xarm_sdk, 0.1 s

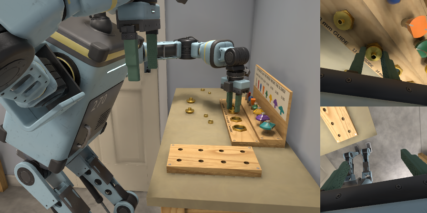R 348 -275 301, 1 -1 -100, 0 -100 1, 110. L 545 253 38, 0 0 -100, 69 -73 0, 33. Base. Camera 509 -751 396, -25 91 -33, 97 25 -4
right.set_servo_cartesian([348.5, -274.9, 301.1, 179.7, -0.4, 0.0])
right.set_gripper_position(850)
left.set_servo_cartesian([545.3, 252.8, 38.2, 179.9, 0.1, 43.4])
left.set_gripper_position(255)
base.move(0.0, 0.0, 0.0)

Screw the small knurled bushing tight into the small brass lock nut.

right.set_servo_cartesian([348.7, -275.1, 301.0, 179.7, -0.4, 0.0])
left.set_servo_cartesian([545.3, 252.8, 37.4, 180.0, 0.0, 15.4])
left.set_gripper_position(210)
base.move(0.0, -0.2, 0.0)
